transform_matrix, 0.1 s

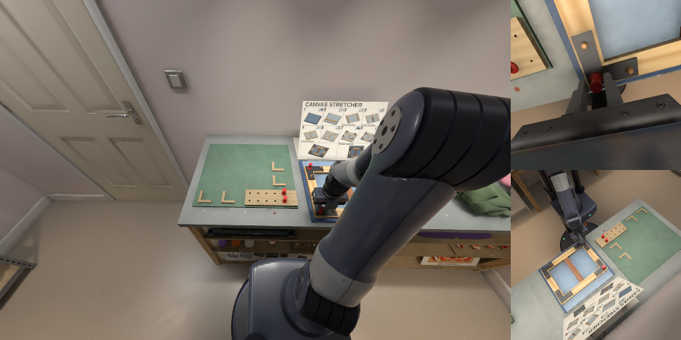R 354 -104 60, 0 0 -100, 1 -100 0, 27. Base. Camera 19 155 682, 65 1 -76, 2 -100 0
matrix: 1.000 0.006 0.003 0.354 0.006 -1.000 0.000 -0.104 0.003 0.000 -1.000 0.060; gripper: 0.027
base: 0.000 0.000 0.000

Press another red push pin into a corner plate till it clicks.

matrix: 1.000 0.006 0.003 0.357 0.006 -1.000 0.000 -0.096 0.003 0.000 -1.000 0.088; gripper: 0.030
